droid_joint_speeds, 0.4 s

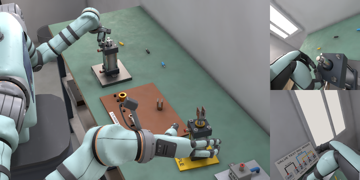R joints -26 77 43 129 70 -52 124, 410 -419 491, 72 57 -39, 63 -77 4, 81, tips 13 -10 103, 18 89 104, 3 90 105. L joints 3 27 23 108 37 -115 84, 359 534 164, 0 0 -100, -42 -91 0, 7, tips 16 -25 90, 15 -53 92, 6 -37 60. Torso joints 426. Base. Camera 161 -938 1066, 18 76 -62, 97 -25 -3

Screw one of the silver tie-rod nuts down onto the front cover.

[0.00, 0.00, 0.00, 0.00, 0.00, 0.00, 0.00, 0.00, 0.000, 0.000, 0.000, 0.000, 0.000, 0.000, 0.000, 0.000, 0.000, 0.00, 0.00, 0.00, 0.00, 0.00, 0.00, 0.00, 1.00, -0.005, -0.017, -0.004, 0.003, 0.018, -0.005, 0.000, 0.000, 0.000, 0.000, 0.000, 0.000, 0.000]
